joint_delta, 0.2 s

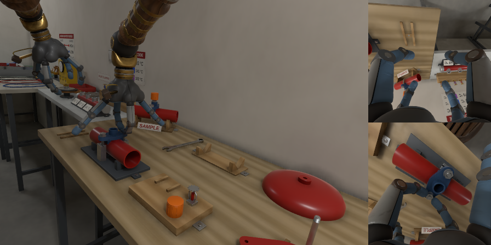R joints 15 60 -115 80 61 -64 -1, 566 46 975, 0 0 -100, 18 98 0, 19, tips 0 -19 163, 145 0 158, 0 19 163, -146 0 157. L joints -63 49 127 123 -16 -75 -120, 500 406 1087, 39 15 -91, -70 69 -19, 110, tips 0 65 179, 64 0 179, 0 -65 179, -65 0 178. Torso joints 720. Base. Camera 199 -593 1238, 69 67 -29, 71 -69 9

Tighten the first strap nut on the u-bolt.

R501498503500499498513491t500505500i500500500m500495500r501500501 L500500500500500500500501t500500500i500500500m500500500r500500500 B500500500
